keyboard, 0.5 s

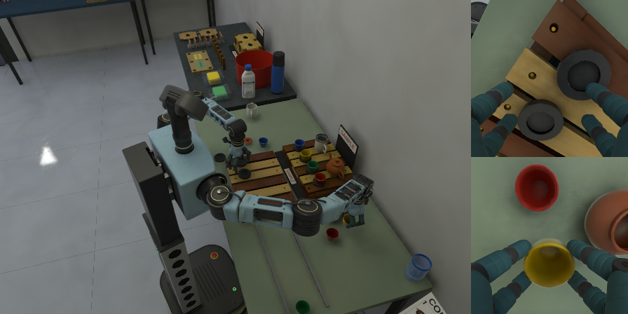R 417 1147 794, 0 100 0, -23 0 97, 34, tips 19 -25 131, 19 25 130, -19 26 131, -19 -26 131. L -32 1135 1123, 1 100 0, 64 0 77, 71, tips 19 44 131, 19 -43 131, -19 -43 131, -19 43 131. Base. Camera 2072, -3 70 72, 100 4 0

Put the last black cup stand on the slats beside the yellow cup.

R> a92 r32 w64 x15 L> a70 f8 w95 x2 thumb 0 -1 0
